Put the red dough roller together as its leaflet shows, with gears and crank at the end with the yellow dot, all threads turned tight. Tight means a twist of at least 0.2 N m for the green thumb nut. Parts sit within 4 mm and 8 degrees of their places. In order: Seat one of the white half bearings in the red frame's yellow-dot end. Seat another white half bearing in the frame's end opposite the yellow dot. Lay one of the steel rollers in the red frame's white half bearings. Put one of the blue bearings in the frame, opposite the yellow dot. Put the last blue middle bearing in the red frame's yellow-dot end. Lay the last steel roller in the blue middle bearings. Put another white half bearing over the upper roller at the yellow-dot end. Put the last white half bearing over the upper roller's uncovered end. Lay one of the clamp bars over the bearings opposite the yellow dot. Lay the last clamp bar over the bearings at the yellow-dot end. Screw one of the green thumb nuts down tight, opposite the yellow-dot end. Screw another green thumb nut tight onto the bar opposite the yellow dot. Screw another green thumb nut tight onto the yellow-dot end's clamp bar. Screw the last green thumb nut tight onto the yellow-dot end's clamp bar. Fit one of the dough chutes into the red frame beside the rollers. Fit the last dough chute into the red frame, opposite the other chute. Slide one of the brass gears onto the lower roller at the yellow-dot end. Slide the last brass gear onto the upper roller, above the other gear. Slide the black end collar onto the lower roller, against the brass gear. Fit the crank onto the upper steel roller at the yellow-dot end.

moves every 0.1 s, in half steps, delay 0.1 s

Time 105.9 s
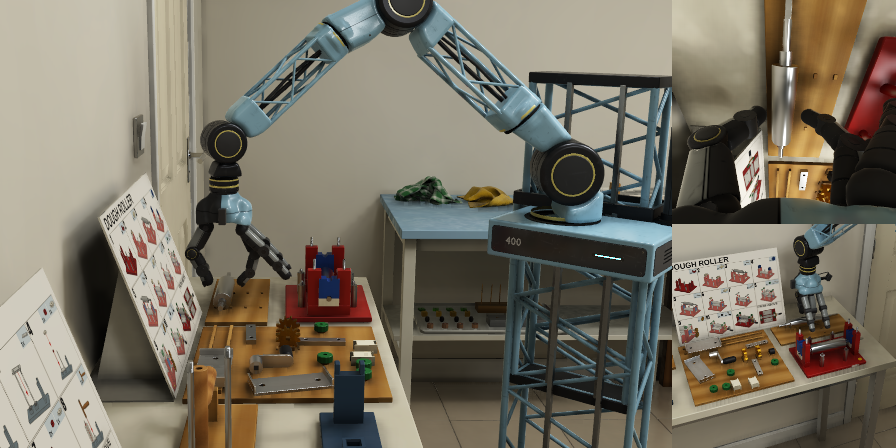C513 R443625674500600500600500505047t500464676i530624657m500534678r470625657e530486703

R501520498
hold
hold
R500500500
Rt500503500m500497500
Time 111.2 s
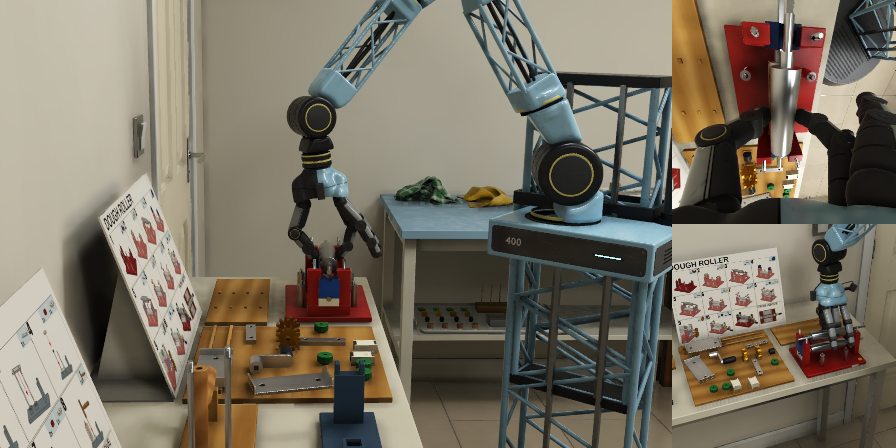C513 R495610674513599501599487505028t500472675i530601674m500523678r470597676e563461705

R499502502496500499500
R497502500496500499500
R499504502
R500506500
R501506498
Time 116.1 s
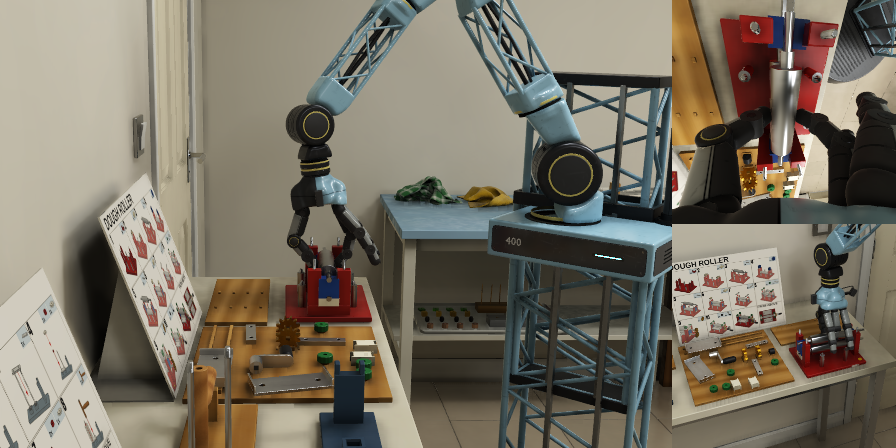C513 R495614674514599497599487506028t500472675i530601674m500524678r470597676e560463707

R500498500
hold
hold
hold
R500498500
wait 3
R500500500t500516494i500499500m500475490
Rt500505499i500499500m500492498
Rt500499500i500501500m500500501
Rm500501500
Rt500499500
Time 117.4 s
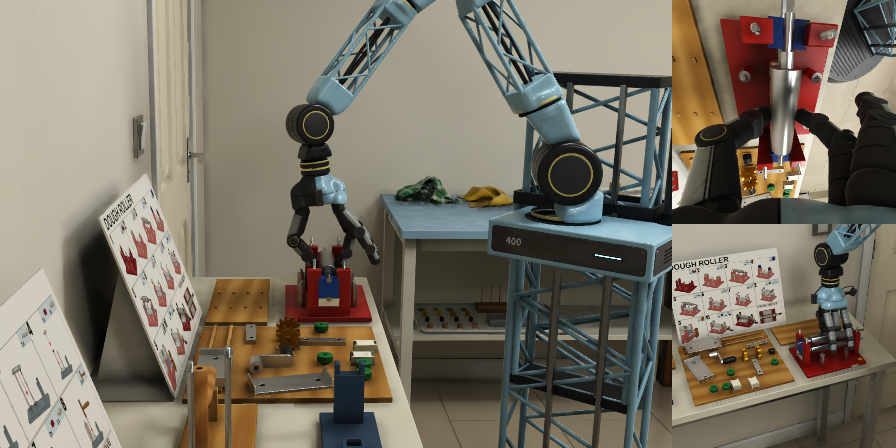C513 R495614674514599497599487505031t500471676i530601674m500525679r470597676e560462707

Rt500499500i500499500m500500499
Rt500497500m500502499
Rt500493500i500509494m500508500r500510494
Rt500492500i500514491m500508500r500516490
Rt500496500i500515490m500505500r500520487
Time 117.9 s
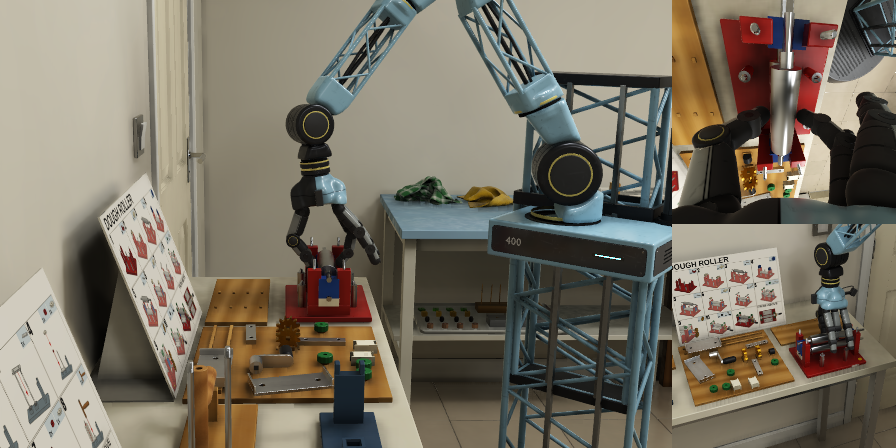C513 R495614674514599497599487505038t500467676i530603673m500529678r470599675e560462707

R500498500t500499500i500513490r500516489
R500490500t500501500i500510492r500512491
R502484501i500507494r500507494
R502480501i500504496r500504496
R500480500
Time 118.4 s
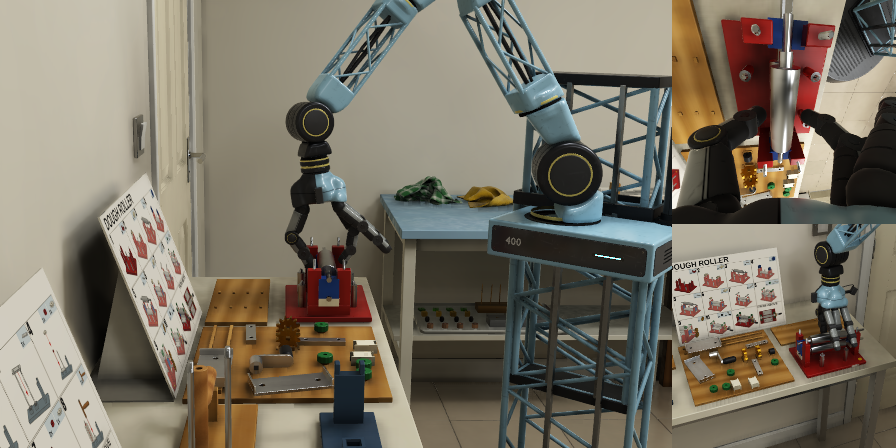C513 R495613674514599497599487505047t500464676i530622659m500534678r470622659e561462707

hold
R501496498i500501499r500501499
hold
hold
hold
Rt500491504m500509503
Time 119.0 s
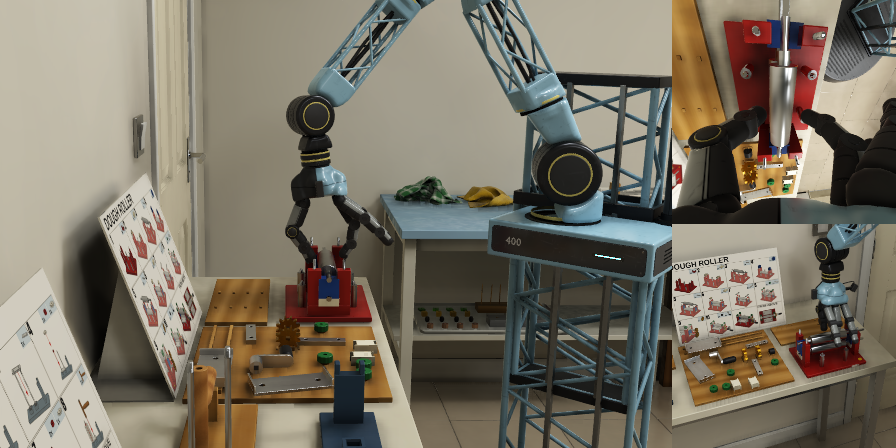C513 R495610674514599497599487505047t500464676i530624657m500534678r470624657e563461707

Rt500472506m500528505
Rt500453502m500543502
Rt500453497m500541498
Rt500468495m500531495
hold
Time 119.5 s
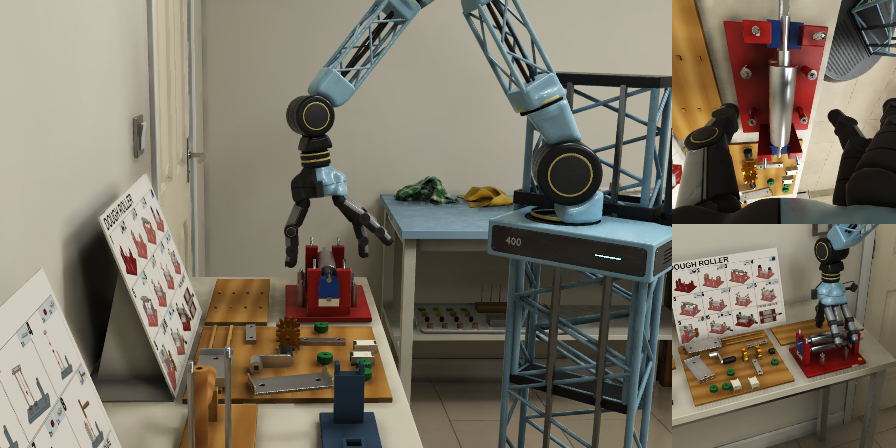C513 R495610674514599497599487505138t500418680i530624657m500579681r470624657e563461707

Rt500493497m500507498
hold
R500498500t500500499m500499500
R500488500t500504500m500495500
R500478500t500508500m500492500
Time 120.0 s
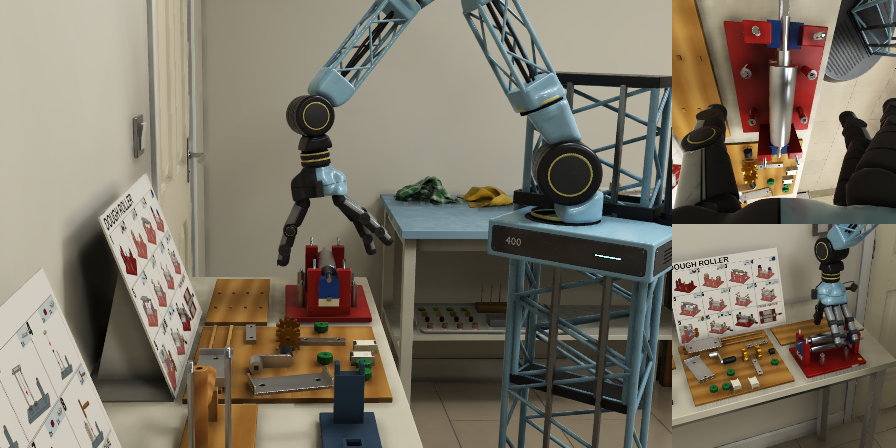C513 R495610674514599497599487505152t500409676i530624657m500589678r470624657e563461707

R502468497500502500500t500510499m500490499
R503462492501506498500t500510499m500490499
R502456490501508498500t500509499m500490499
R504456483500510500500t500507500m500490500
R509462470500518500500t500506500m500490500
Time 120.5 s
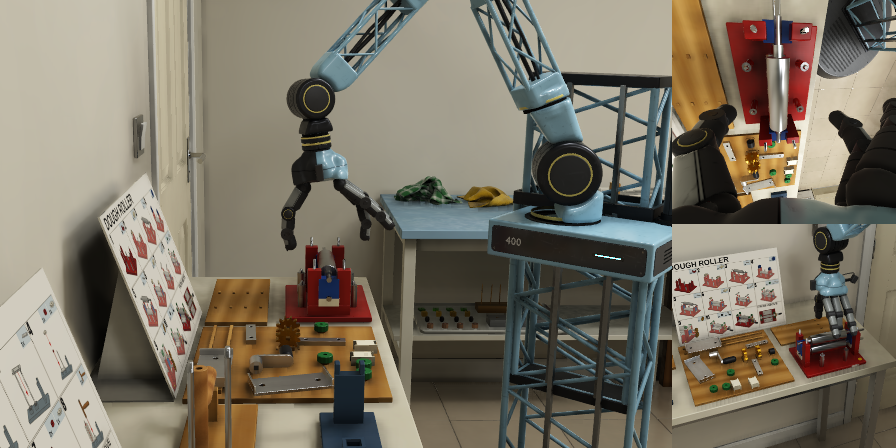C513 R495600673514599497599486501126t500423676i530624657m500573678r470624657e568458706

R514472456501526498500t500506500m500489500
R514480449501532498500t500507499m500489500
R513486446500534497500t500508499m500489500
R517494444500536497500t500508500m500489501
R517500441500538497500t500508500m500488500
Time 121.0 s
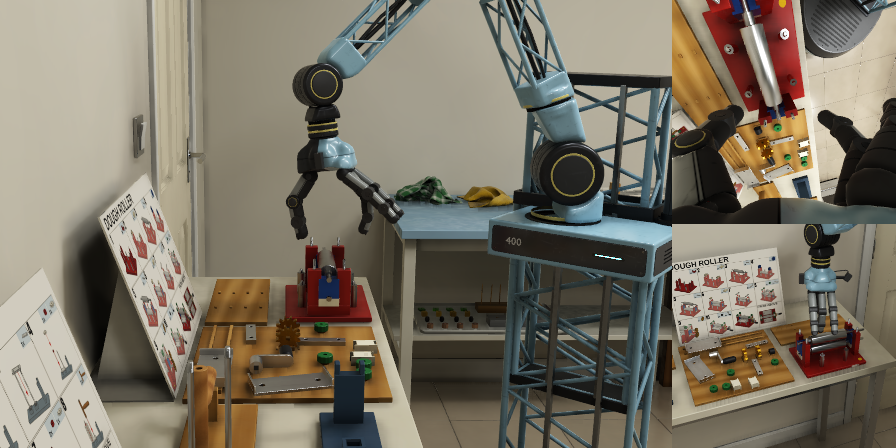C513 R499594660514599494596485475100t500433676i530624657m500556678r470624657e574455702

R517502441500540497500t500509500m500488495
R517502441498540499500t500509500m500488489
R517504441498538499500t500510500m500489486
R518506439498538499500t500509500m500491487
R517506441500540497500t500509498m500491492
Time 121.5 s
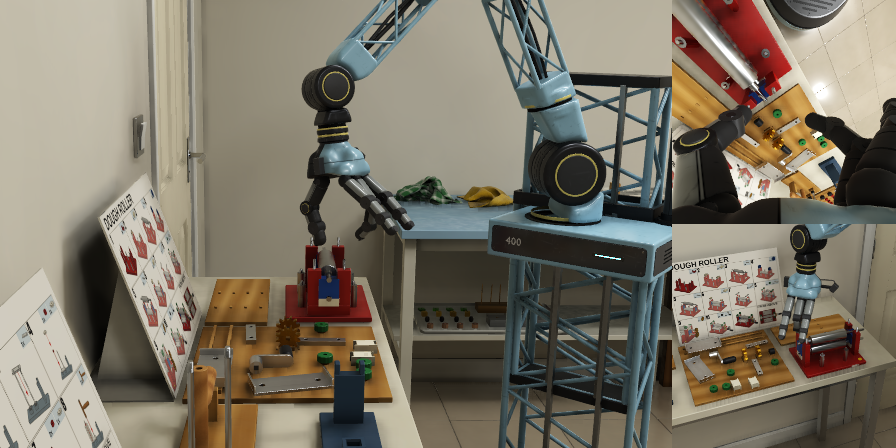C513 R503595644512599489580484442068t500445676i530624657m500537666r470624657e575455696

R517504441498540496500t500510493m500490497
R518504439497538498500t500511487m500494499
R517504441498538499500t500511484m500495500
R518504439498538499500t500510488m500498500
R520506440498540499500t500509494
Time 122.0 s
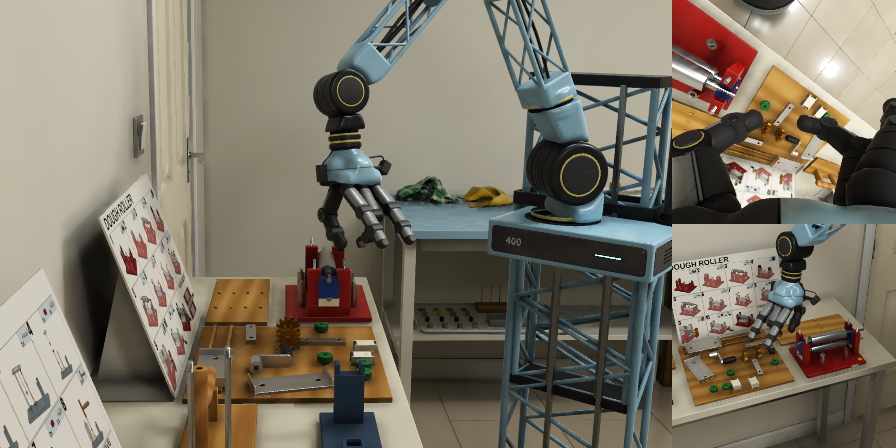C513 R508596629509598485554482418040t500462661i530624657m500526660r470624657e576455690

R518506442497540500500t500507499
R518504442497538500500t500506501
R517504441498534499500t500495503i500499501m500496498r500499501
R517506441498530499500t500503500i500501500m500499500r500501500
R515512447497526500500m500501500
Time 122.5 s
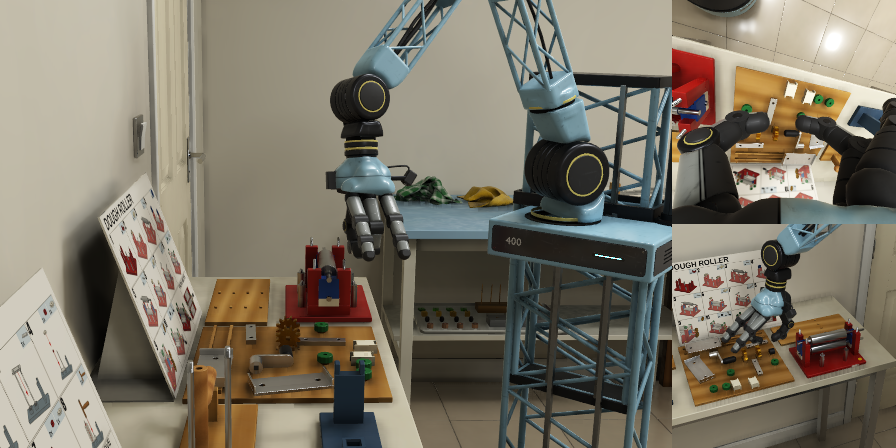C513 R512598613504598481523481405032t500468659i530624657m500524659r470624657e578456684

R514516456497520500500m500502501
R511522464498514499500r500499501
R508530471498510499500t500501500
R505544482
R502556494499502502500
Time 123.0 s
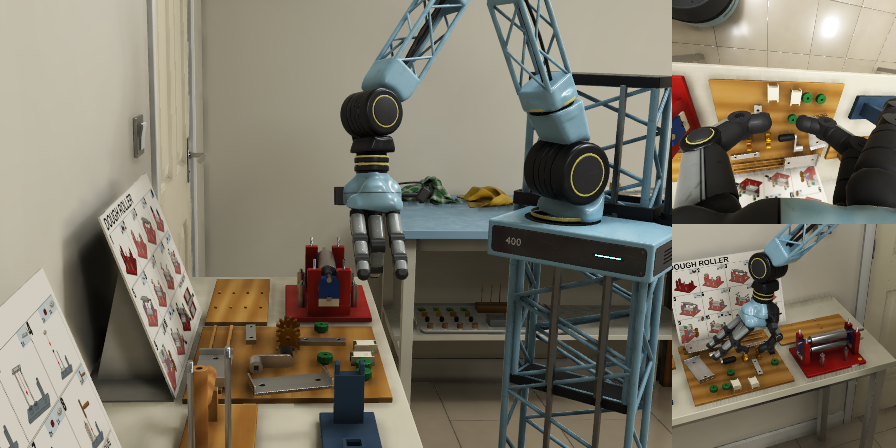C513 R515604603502598480508480402029t500472658i530625657m500525660r470625657e576458677

R500560500
R502558501
R500556500
R500556500
R500544500
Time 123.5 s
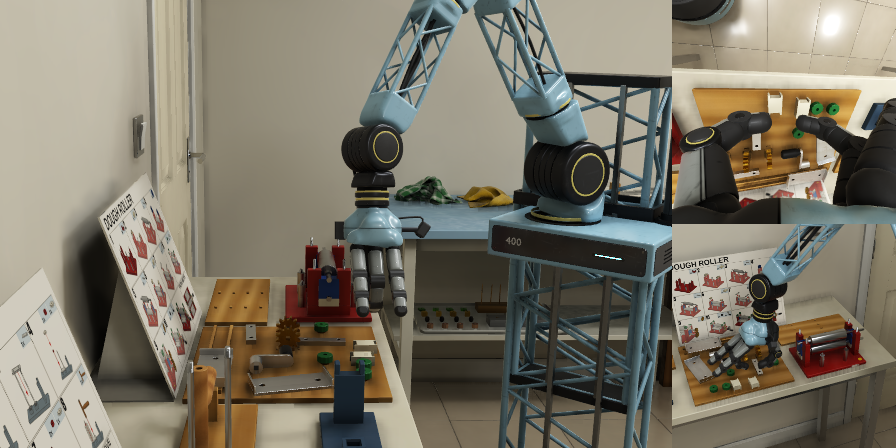C513 R515619602502598480508480402029t500472658i530625657m500525660r470625657e567463672

R502532501
R502522501
R500518500
R498510499
R500506500
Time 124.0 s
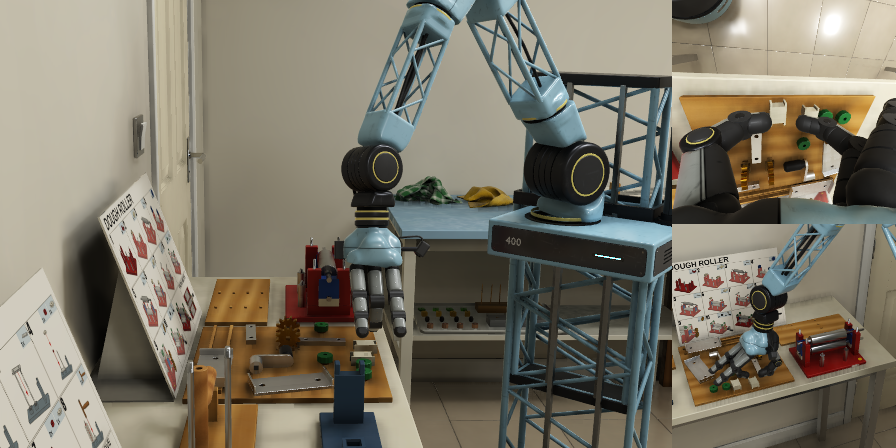C513 R515627602502598479508479402029t500472658i530625657m500525660r470625657e562467669

hold
hold
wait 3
R500510500
R501520498
R501528498
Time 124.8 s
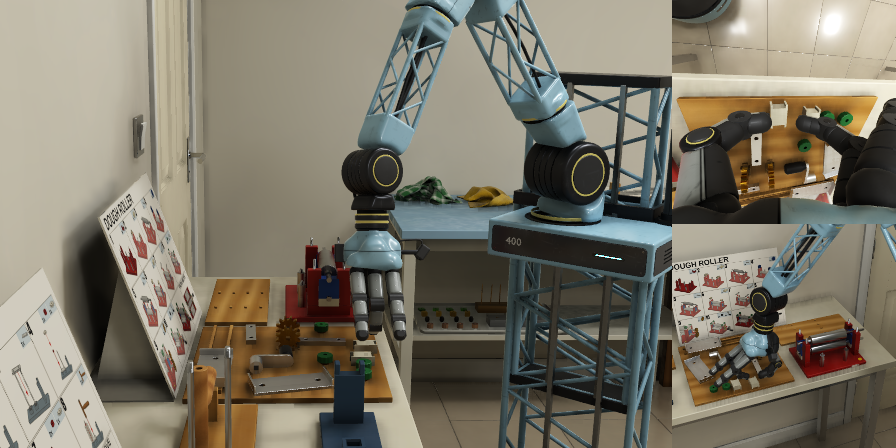C513 R515628602501598479508479402029t500472658i530625657m500525660r470625657e561468668

R500526500
R499520502
R500514500
R500506500
hold
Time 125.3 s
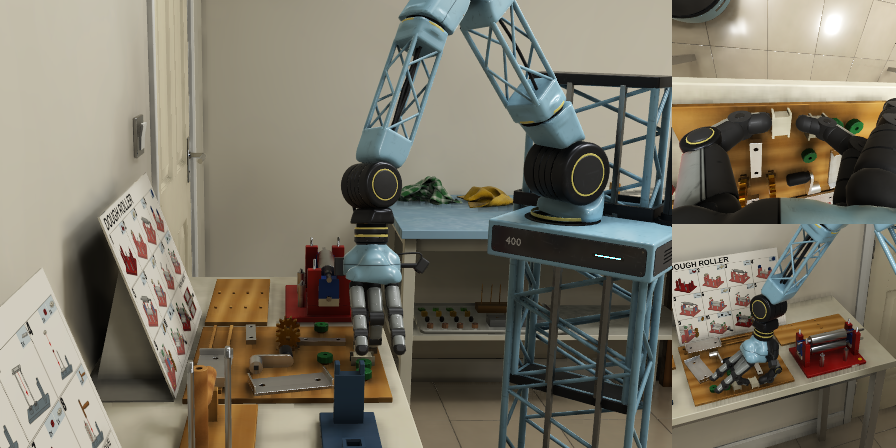C513 R515634602502598479508479402029t500472658i530625657m500525660r470625657e557471666

Rt500502500m500498500
R500500500t500505500m500495500
Rm500495500
Rt500504500m500495500
Rt500503500m500495500
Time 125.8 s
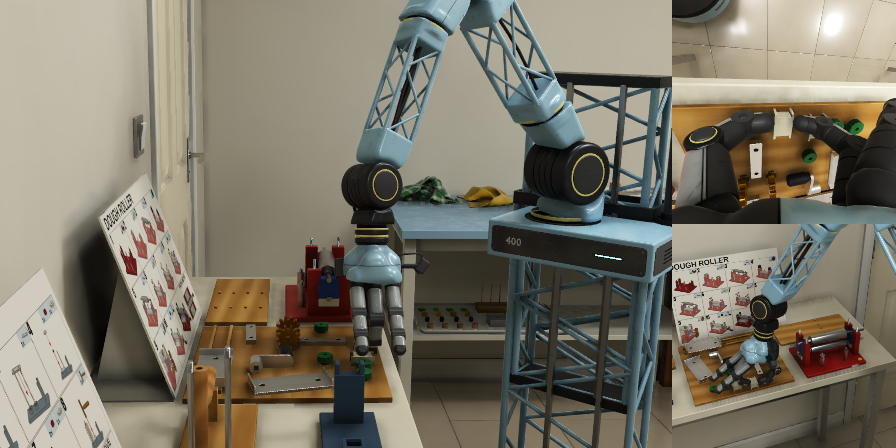C513 R515634602501598479508479402021t500476658i530625657m500521660r470625657e557471666

Rt500503500m500499500
Rt500500498i500499501m500496498r500499501
Rt500501498i500496503m500495497r500497503
Rt500502498i500495504m500494497r500495504
Rt500503499i500495505m500494498r500495504
Rt500504498i500492506m500494498r500495504
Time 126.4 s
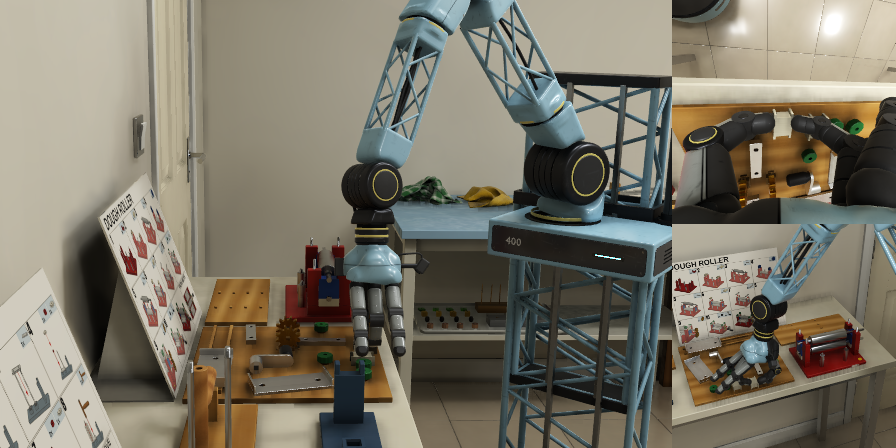C513 R515634602501598479508479402019t500477658i530621660m500519660r470622660e557471666

Ri500492506m500493498r500492506
Rt500505498i500492506m500492497r500492506
Rt500506497i500492505r500492505
Ri500492505m500491496r500493504
R500502500t500507497i500493504m500490495r500493504
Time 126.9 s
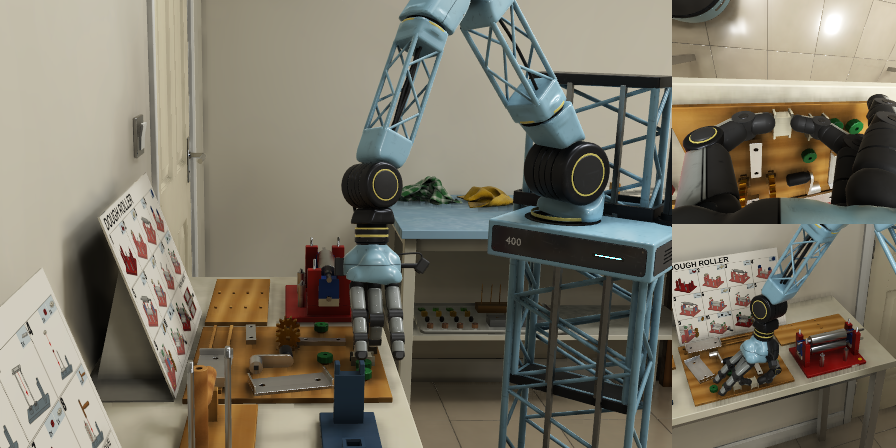C513 R515634602501598479508479402018t500477658i530610668m500518660r470611667e557471666

Ri500492504m500489495r500492505
Ri500493504r500492504
Rt500508496i500493503r500492504
hold
Ri500496502r500496502
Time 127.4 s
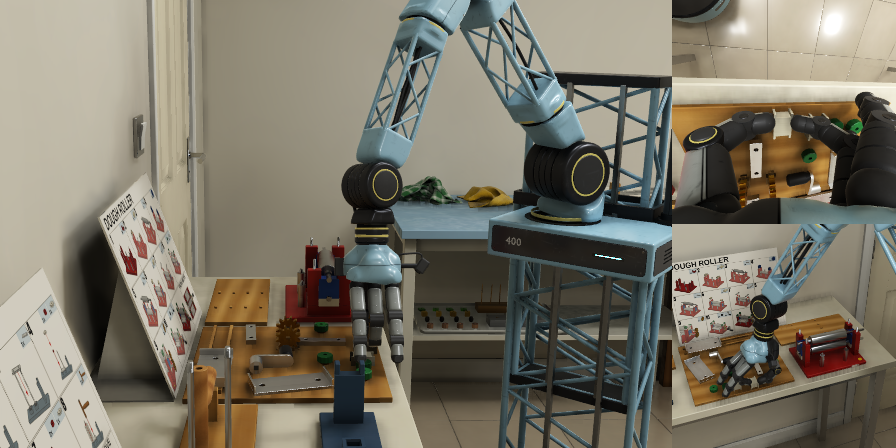C513 R515634602501598479508479402018t500477658i530600674m500518660r470600673e557471666

R500494500
R500480500
R500456500
R500434500
R499418504
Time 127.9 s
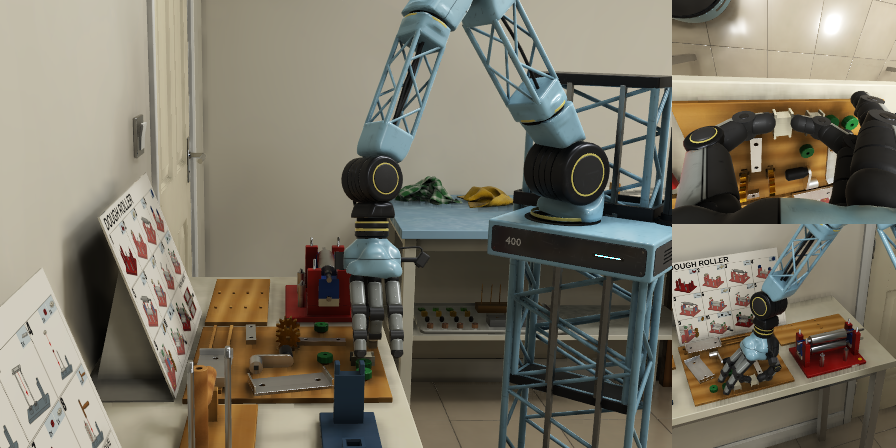C513 R515630602501598479508479402018t500477658i530595676m500519660r470596676e560468668

R498412510i500499500m500488494r500499501
R495416528
R490428549
R486448573
R482466592
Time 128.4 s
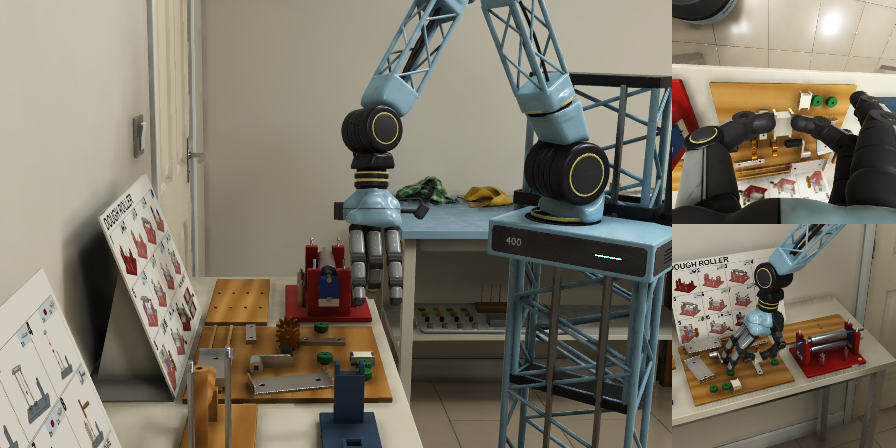C513 R514608608501598479508479402018t500477658i530594676m500519660r470595676e573458678

R480480606
R479486610
R477488610501502498500
R477490610
R478490612
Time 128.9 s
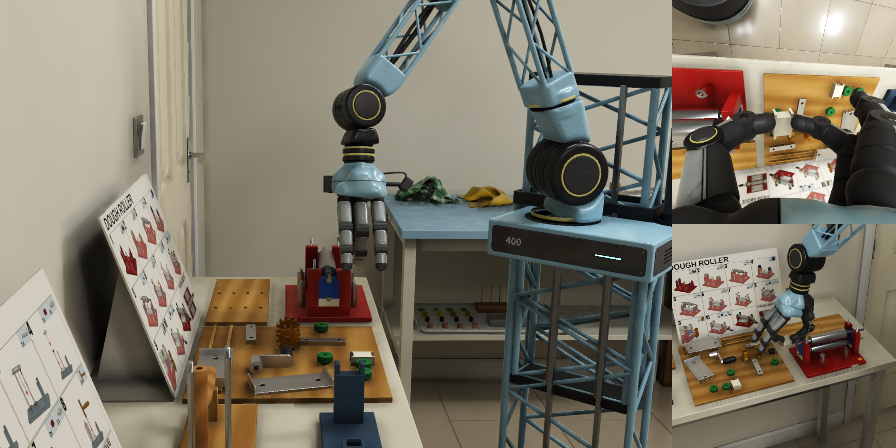C513 R510603632501598479508479403018t500477658i530594676m500519660r470595677e580454691

R479490610
R479488610
R477488610502502501500
R478490612
R479490610
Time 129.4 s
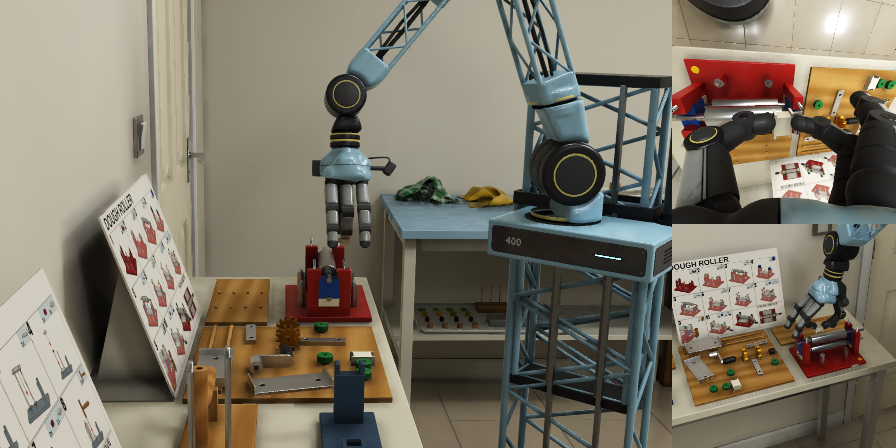C513 R503599664501598479507479402018t500477658i530594676m500519660r470595677e583452701

R478494609
R477500606500502500500
R482514592
R487532571
R491542545
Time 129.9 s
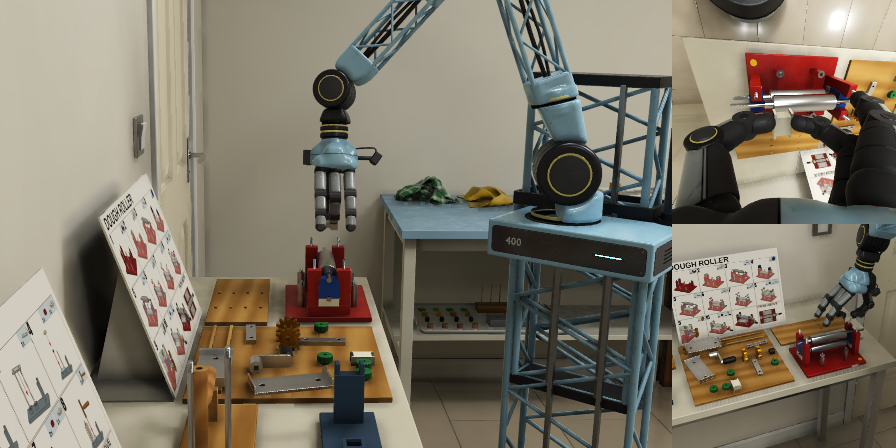C513 R498599691501598478506478403018t500477658i530594676m500519660r470595677e582452708

R495542521
R500534507
R503520500
R500510500
hold
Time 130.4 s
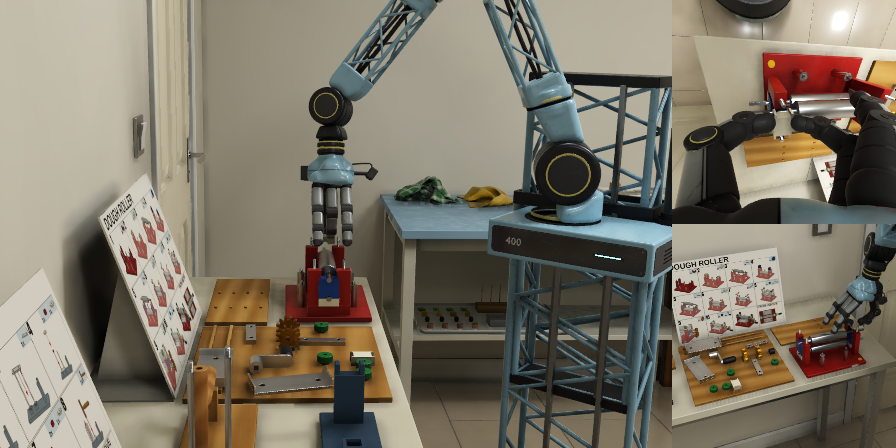C513 R497608698501598479505478402018t500477658i530594676m500519660r470595677e575455711

hold
hold
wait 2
R500502500
R500504500497498498500
R500506500496498499500
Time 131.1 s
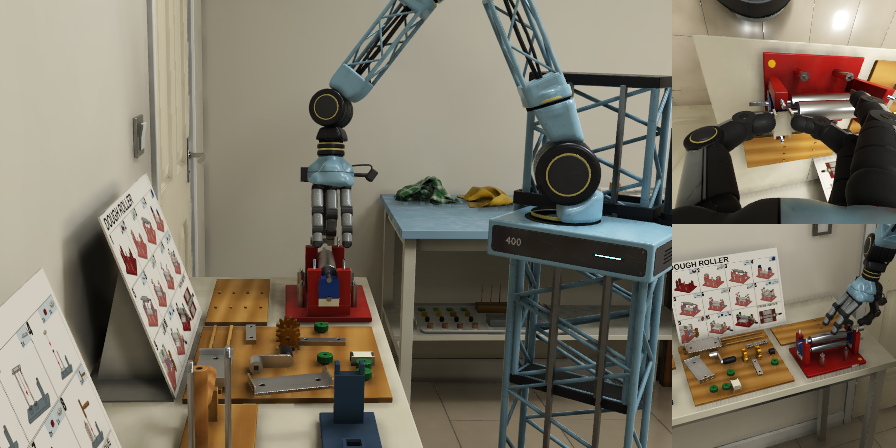C513 R497609698501598479505479402018t500477658i530594676m500519660r470595677e574455711

R499508502
R502510501
R502510501
R500510500t500507497m500487493
R500510500
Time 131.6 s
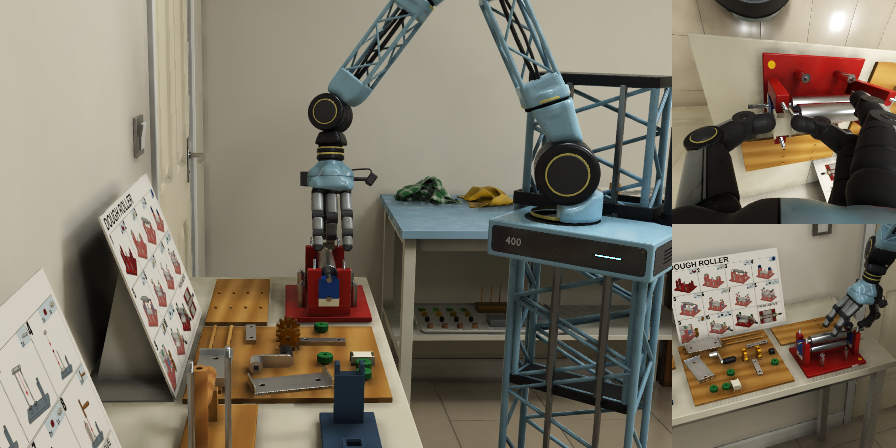C513 R497611698501597477506477403018t500477658i530594676m500519660r470595677e572456712

R500510500
R499510502
R500508500t500504498m500494497
R500504500t500500499m500500501
Rt500499500m500501500
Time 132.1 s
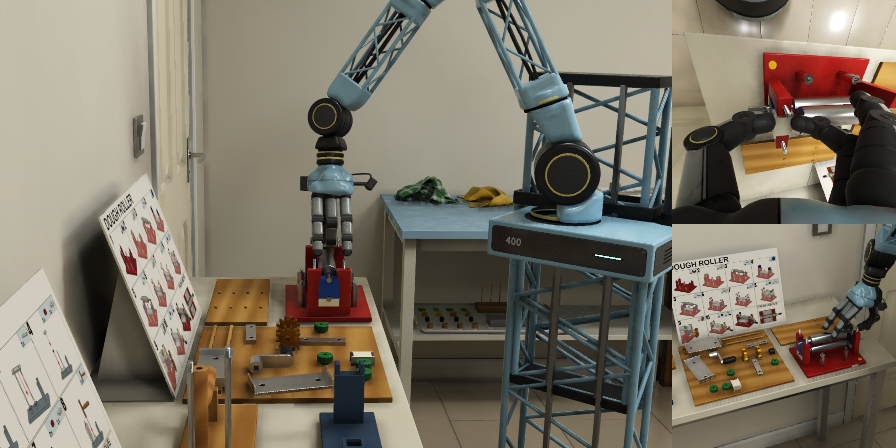C513 R496614698501597477506477403018t500477658i530594676m500518660r470595677e570457713

hold
Rt500498500m500502499
Rt500498500i500502499m500502500r500502499
Rt500498500i500513493m500504500r500513493
Ri500517491r500520488
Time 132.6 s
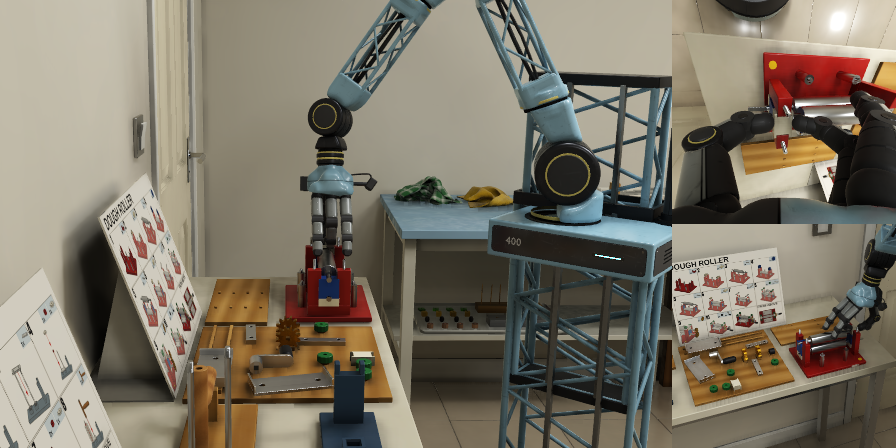C513 R496614698501597477506477403022t500475658i530595676m500521660r470596676e570457713

Ri500521487r500522486
Ri500517489r500516489
Ri500513491r500510492
Ri500507494r500505495
Rr500503497
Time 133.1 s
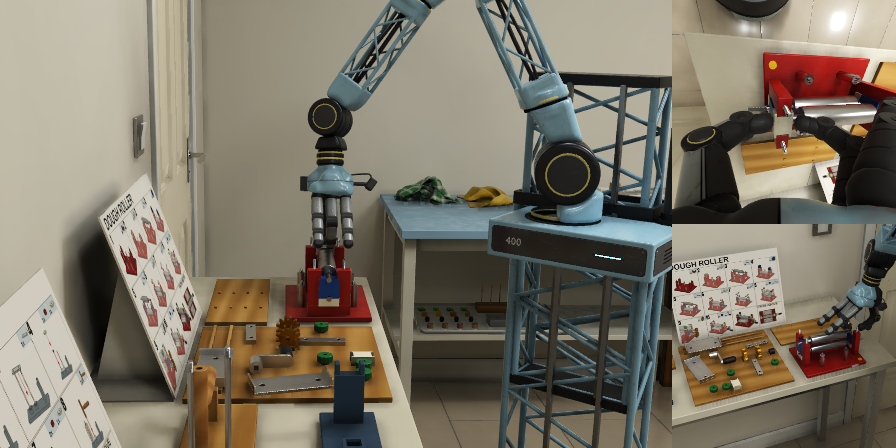C513 R496614698501597477506477403025t500474658i530622660m500523660r470622660e570457713

Ri500503497r500505496
Rr500505496
R500492500i500505496r500504496
R500476500i500505496r500501499
R502458494t500497500i500503497m500503500r500502498
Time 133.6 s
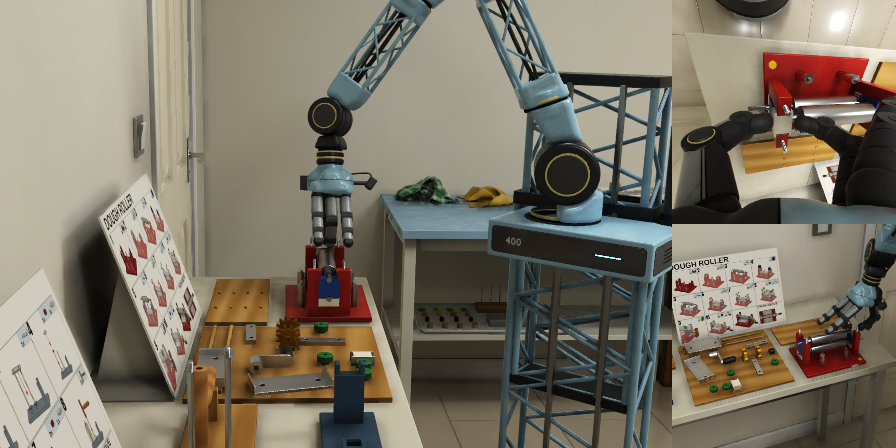C513 R496613698501597477506477403026t500474658i530623658m500523660r470623659e570457713

R502440487500504500500t500496500m500505500
R505438469501510498500
R508446447501516498500i500503497
R510466426500520500500
R511484418500528500500
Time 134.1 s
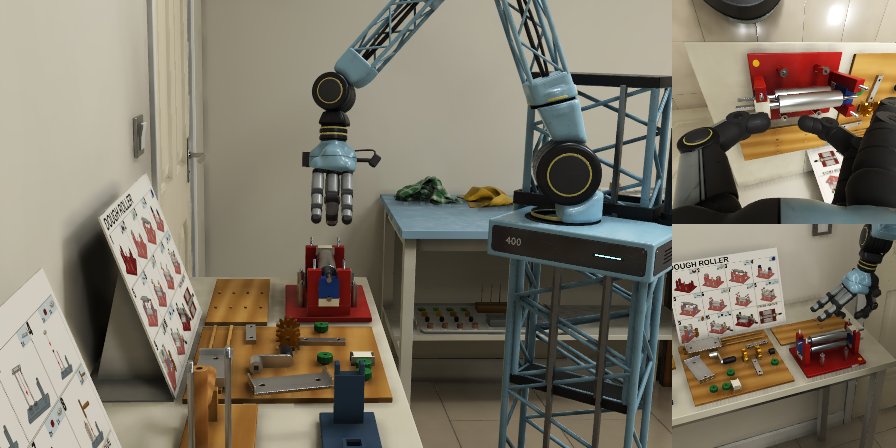C513 R498599689499597478498478403034t500471658i530622659m500528661r470623659e582452708

R511498418500532500500
R510504419500534500500
R512506420500534500500
R512504420500534500500
R512506420500534500500
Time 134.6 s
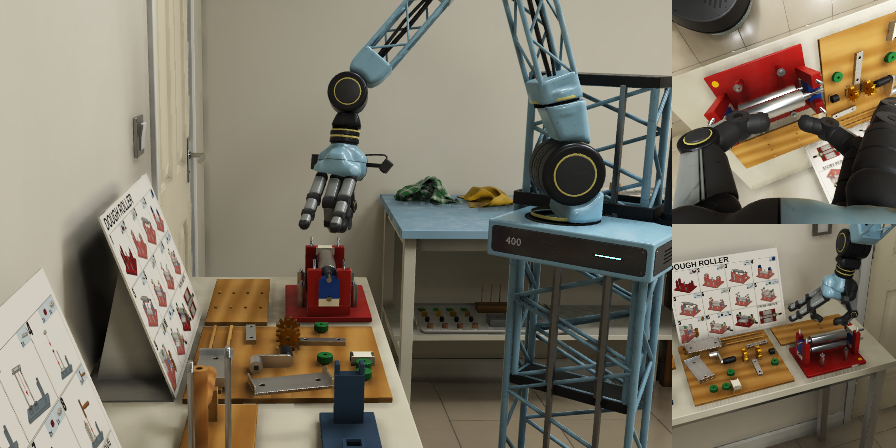C513 R500599670494598479472478407034t500471658i530622659m500528661r470623659e587451701

R510506422500534500500
R512506420500536500500
R512506420500536500500
R512506420500534500500
R509506421500534500500
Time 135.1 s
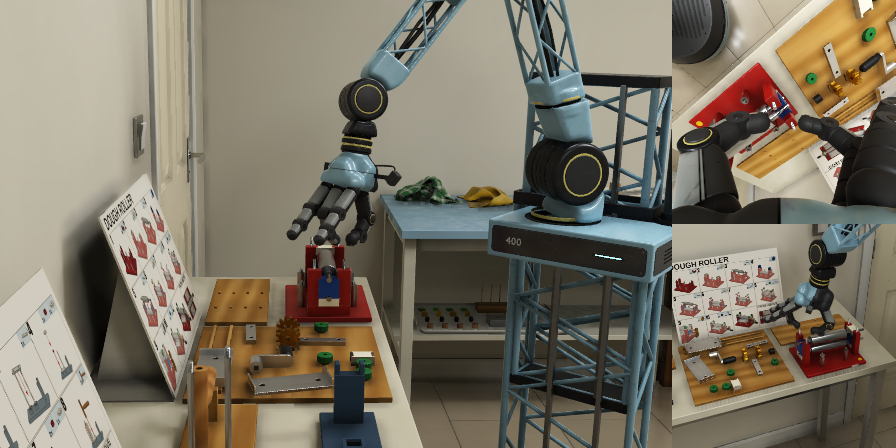C513 R503600647487598484441479422034t500471658i530622659m500528661r470623659e588451692

R509506421500534500500
R510506419500534500500
R512506420500534500500
R512506420500536500500
R512506420500536500500
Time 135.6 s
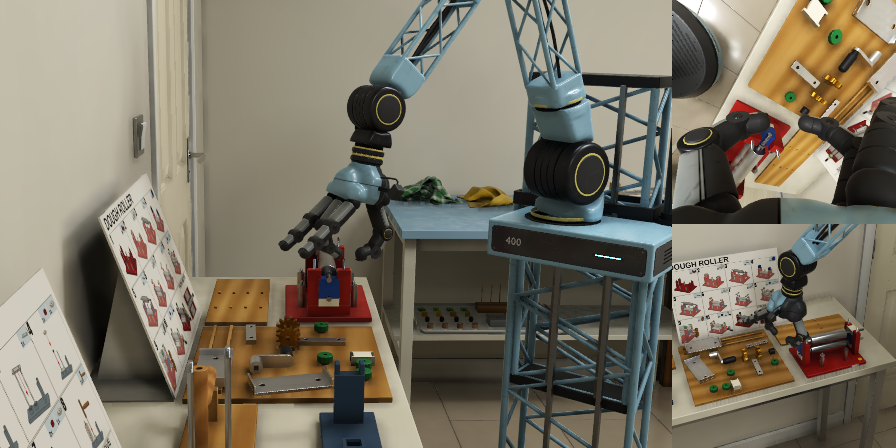C513 R506602627483598489419480444034t500471658i530622659m500528661r470623659e587453680

R509506421500534500500
R509506421500534500500
R510506422500534500500
R510512419500534500500
R511518415500532500500
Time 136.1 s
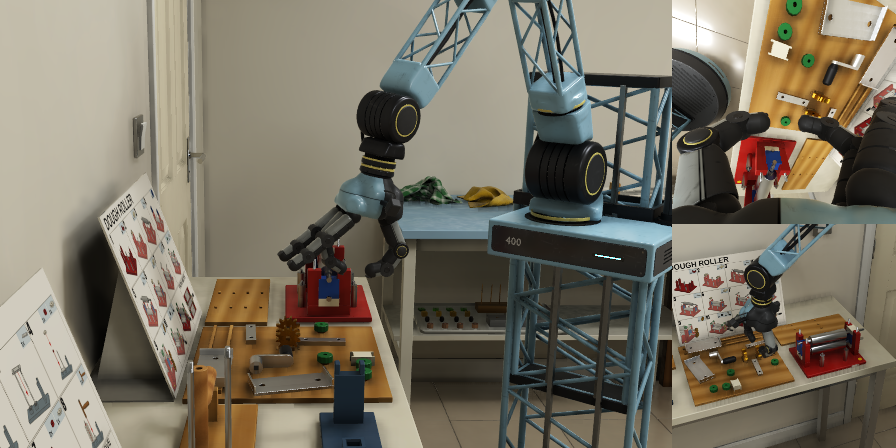C513 R508604606482598495406481473034t500471658i530622659m500528661r470623659e587457665

R510534419500528500500
R508552432500522500500
R506568453500516500500
R503576475
R502572490499502502500
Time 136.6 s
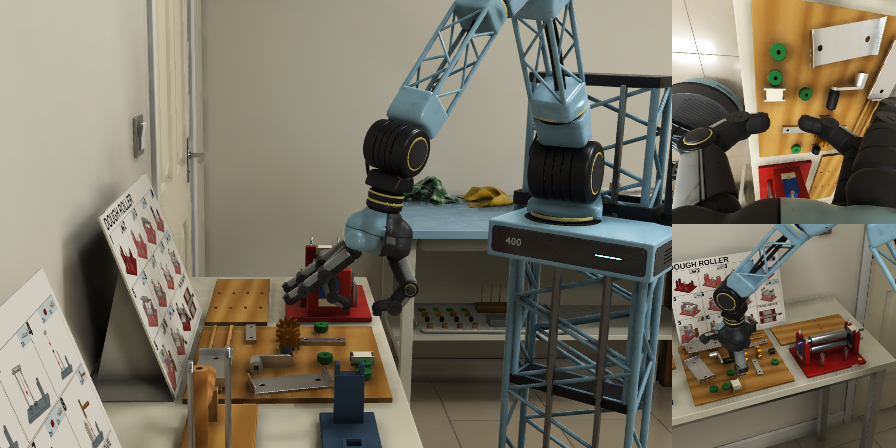C513 R510614590482598500402482493034t500471658i530622659m500528661r470623659e585466646

R501556498
R500536500
R502518501
R502508501
hold
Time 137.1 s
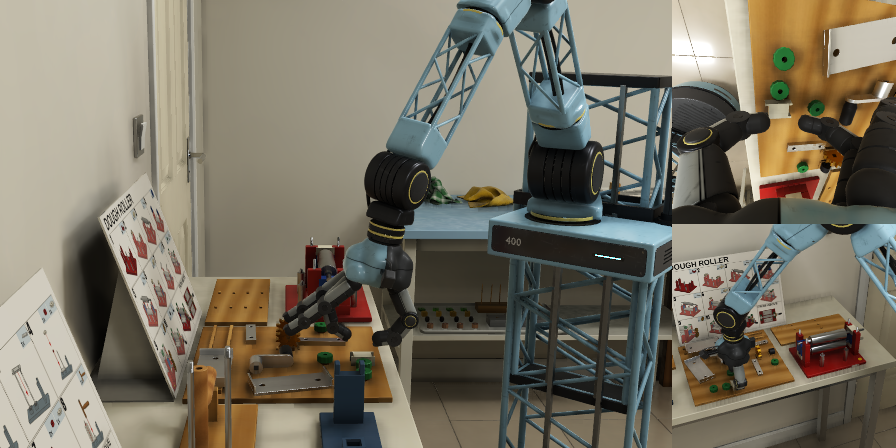C513 R510627588481598499402481494034t500471658i530622659m500528661r470623659e581472638

hold
R499500502
hold
hold
hold
R500508500500502500500
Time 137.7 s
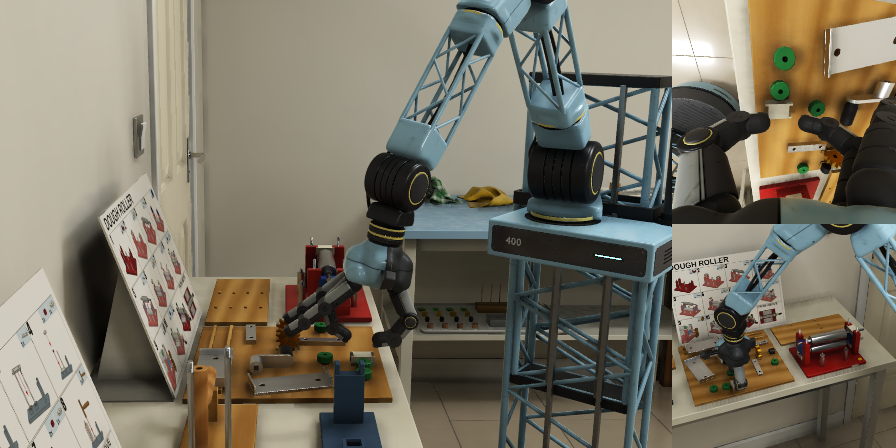C513 R510628588481598499402481494034t500471658i530622659m500528661r470623659e581472638

R499518502
R499524502
R499524502
R502520501
R500514500
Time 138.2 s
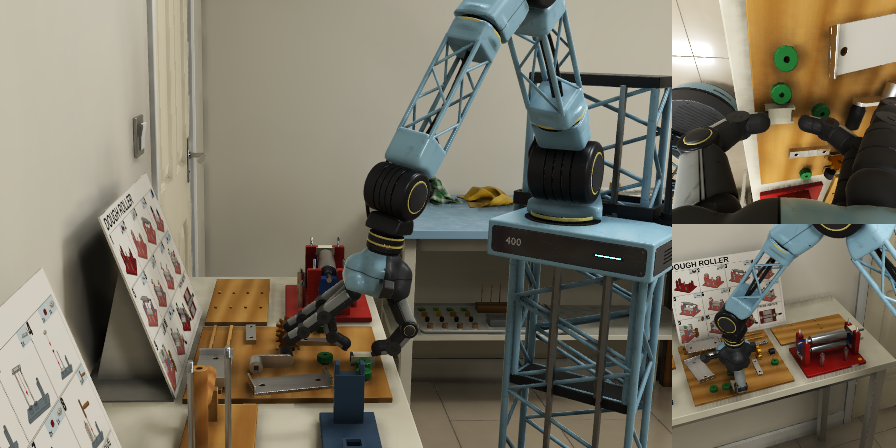C513 R510632589481598500402481495034t500471658i530622659m500528661r470623659e580474636

R500506500
hold
Rt500503500i500503497m500498499r500502498
Rt500506500m500494499
Rm500495500
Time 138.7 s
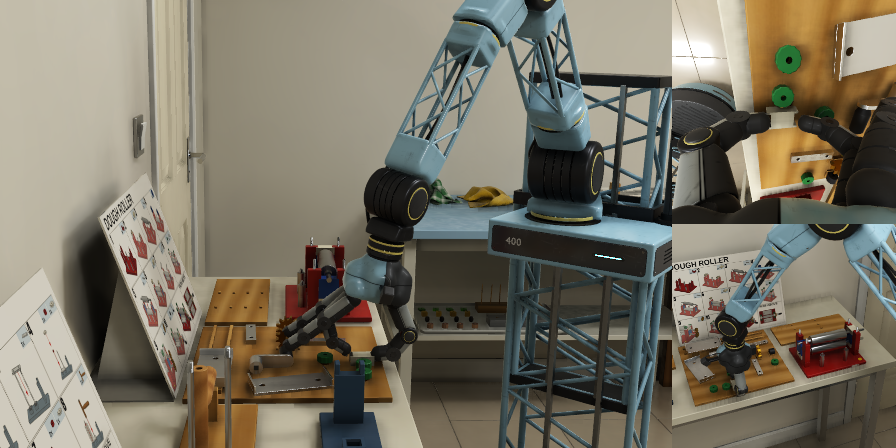C513 R510634589481598499402481494032t500472658i530622659m500527660r470623659e579475635

Ri500503497m500495500
Rt500502500m500495500
Rt500497500m500499500
Rt500500499i500502498m500496498r500501499
Rt500503498i500499501m500492496r500498502
